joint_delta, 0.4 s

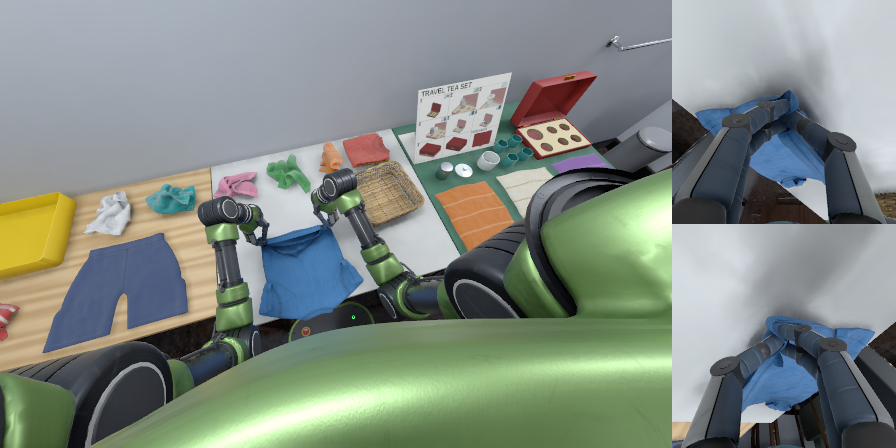R joints -14 2 109 19 -87 160, 456 -85 866, -23 0 -97, -74 -64 18, 0, tips 0 -9 144, 12 2 146, -12 2 146. L joints -3 0 112 23 -91 151, 455 154 866, -23 0 -97, 75 -64 -17, 0, tips 0 8 145, 12 -1 146, -12 -2 146. Torso joints 636. Base. Camera 93 -16 1621, 42 -12 -90, -27 -96 0

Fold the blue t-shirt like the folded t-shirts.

R516576378513508484501t500526484i500479488m500481489 L505577379504507491501t500473484i500520488m500519489 B500500500
